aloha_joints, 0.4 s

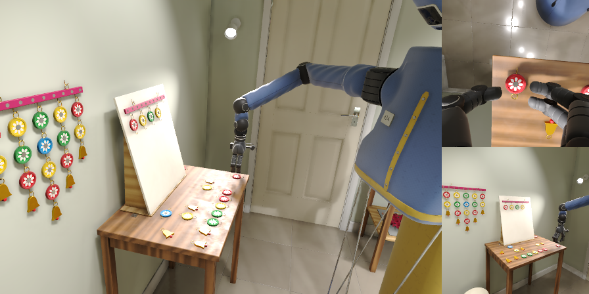R joints 91 83 -115 108 -66 -7 40, 534 -641 45, 0 1 -100, 29 96 1, 47, tips 0 -35 159, 15 34 160, -15 34 160. Torso joints 766. Base. Camera 770 806 720, -9 -93 -35, -100 7 6
[1.591, 1.455, -2.011, 1.885, -1.160, -0.119, 0.701, 0.31, 0.000, -0.035, 0.159, 0.015, 0.034, 0.160, -0.015, 0.034, 0.160, 0.766, 0.000, 0.000, 0.000]

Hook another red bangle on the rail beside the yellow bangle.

[1.567, 1.443, -2.018, 1.872, -1.133, -0.132, 0.706, 0.33, 0.000, -0.037, 0.161, 0.015, 0.036, 0.163, -0.015, 0.036, 0.163, 0.766, 0.000, 0.000, 0.000]
